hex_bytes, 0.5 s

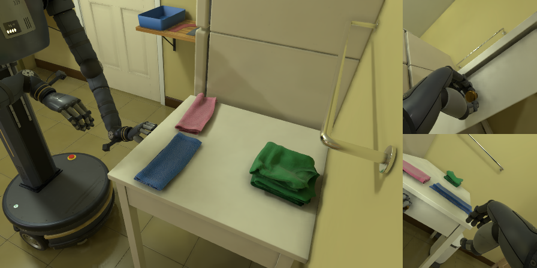R -359 546 733, 45 87 -21, 78 -50 -38, 35, tips 14 22 124, 21 72 126, 4 72 125, -13 72 122, -27 74 109. L -150 702 841, 87 26 -42, -24 96 12, 17, tips 16 -29 124, 20 -59 124, 4 -63 124, -12 -62 122, -27 -64 109. Base. Camera 1422, 2 61 79, 100 -4 0

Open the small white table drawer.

800800800800800800A38800800800800800800800800800800800800800800800802801810800800800FE68127527A77FF8737D58008447EF80082E8007FF82E800800800800
